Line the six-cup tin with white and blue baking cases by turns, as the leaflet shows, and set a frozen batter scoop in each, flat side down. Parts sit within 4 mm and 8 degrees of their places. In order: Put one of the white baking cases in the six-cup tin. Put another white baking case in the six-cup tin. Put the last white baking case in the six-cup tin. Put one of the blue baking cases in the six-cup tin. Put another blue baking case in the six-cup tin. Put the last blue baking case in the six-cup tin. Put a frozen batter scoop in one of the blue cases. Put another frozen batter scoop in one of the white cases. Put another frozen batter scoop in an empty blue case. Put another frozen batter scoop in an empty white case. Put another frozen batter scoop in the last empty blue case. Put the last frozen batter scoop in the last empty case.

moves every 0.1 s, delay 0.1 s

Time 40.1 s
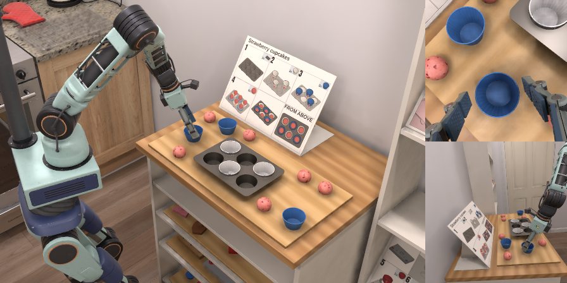C537 R485779642537593505515500401083e453652576

hold
hold
R500500500500500500480
hold
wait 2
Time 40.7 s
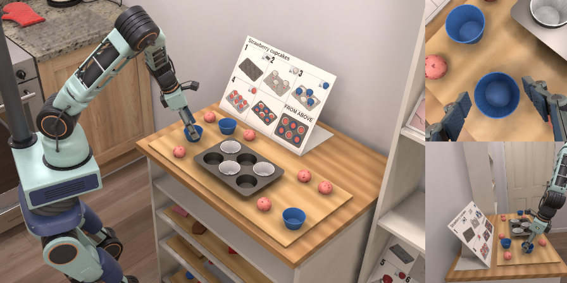C537 R485779642537593506516500401083e454653576

hold
hold
hold
hold
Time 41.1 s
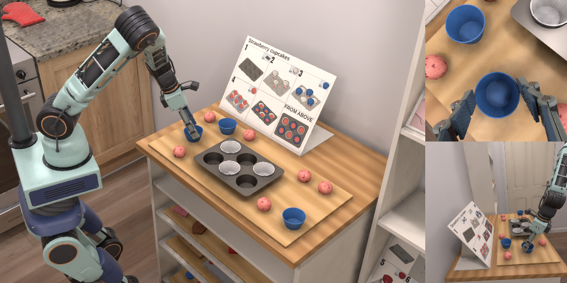C537 R485779642537593506516500401067e454653576

R500486500500500500494
R501471498500501500500e484485486
R506464487500503500500
R513467473500506500500
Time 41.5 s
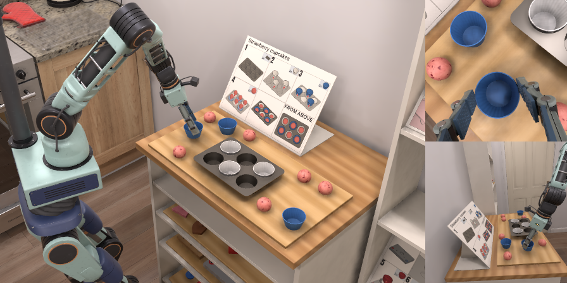C537 R485773642537593506515500401066e450649573

R519479461500507500500
R521493454500507500500
R523501451500507500500e490497474
R523502452500507500500
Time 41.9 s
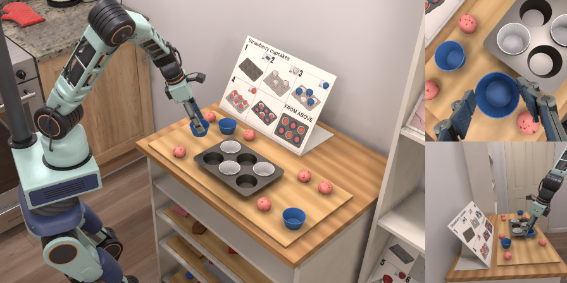C537 R492764626537593503506500400066e440643562

R521504457500506500500
R517506464499505500500
R511508476499504500500
R507508487500502500506
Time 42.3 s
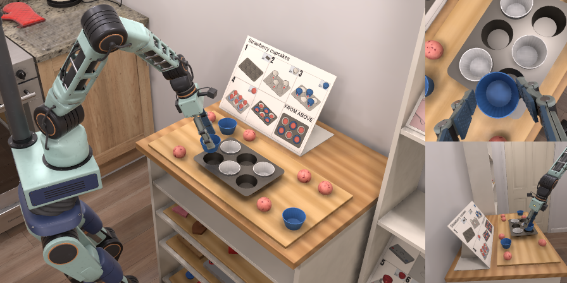C537 R500766607537593499497501400065e437643553

R503505494
hold
hold
hold
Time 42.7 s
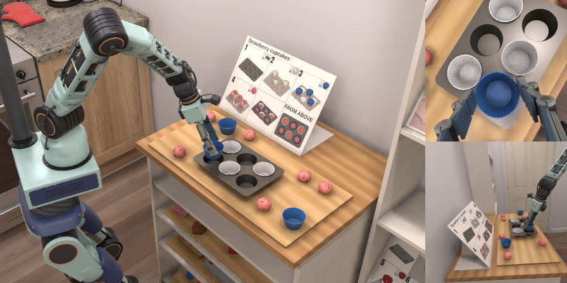C537 R502768604537593499495501400065e438644552

R500501500
hold
hold
hold
R500514500
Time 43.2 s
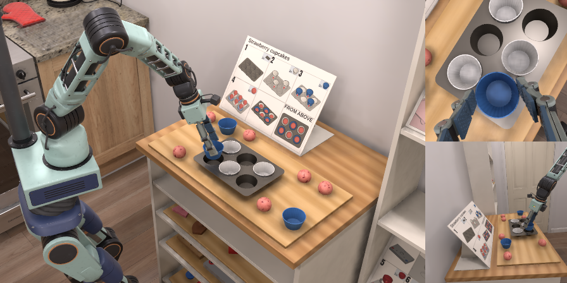C537 R502768604537593499495501400065e439644552

R500526500e520513503
R500525501e519513503
R499517500e513509502
R499509499e507505501
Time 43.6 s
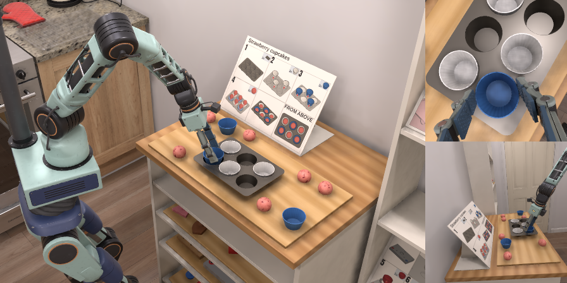C537 R502776604537593499495501400065e445648553

R500504500500501500510e503503501
Re501501501
hold
hold
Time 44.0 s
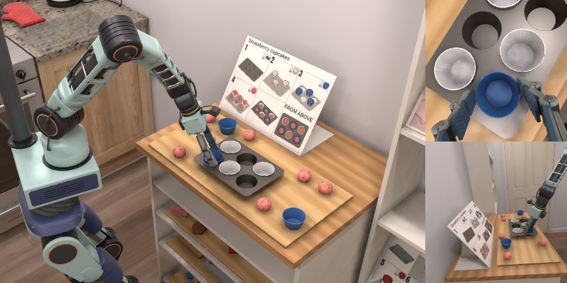C537 R502779604537593498494500400075e447649554

hold
hold
R501489501499499500507
R502478506499498499500
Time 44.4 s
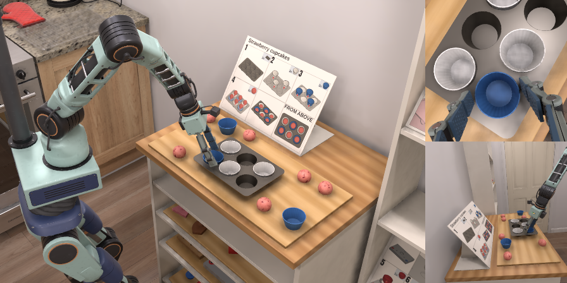C537 R502778604537593498494500400075e447649554

R505479522500497499500
R509486537500497499500
R512494545500496500500e521513516
R512498546500496499500e524516518
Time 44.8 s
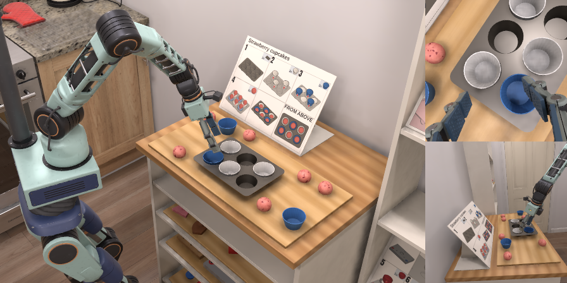C537 R505770615538592499499500400082e445647557

R512500546500496499500e524517522
R512500547500496499500e522517524
R512501546500496499500
R512501544501496498500
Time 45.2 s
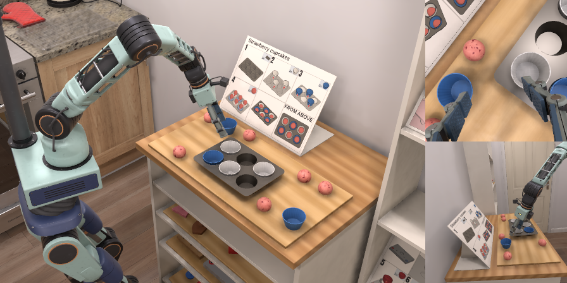C537 R511770635539592501505499400082e456655566

R510502539501496498500
R508504532501497499500
R505506520501498499500
R503506512500498499500
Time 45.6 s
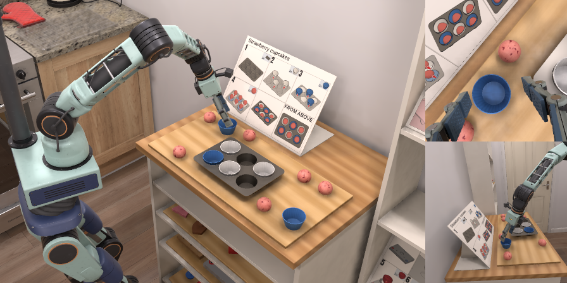C537 R515772651540592503509500400082e462662577

R501503505
hold
R500500500501500500500
R500500500
